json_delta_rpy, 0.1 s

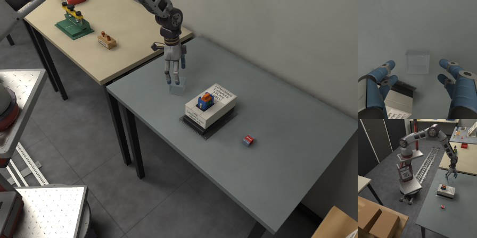R 700 373 92, 10 -3 -99, 26 97 -1, 92, tips 18 -54 147, 18 54 147, -18 54 147, -18 -54 147. Base. Camera 682 -541 829, 2 66 -75, 100 -3 0

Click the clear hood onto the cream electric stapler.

{"arm": {"position": {"x": -4.2, "y": 1.6, "z": 0.1}, "rotation": {"roll": -1.2, "pitch": -3.9, "yaw": -0.1}}}
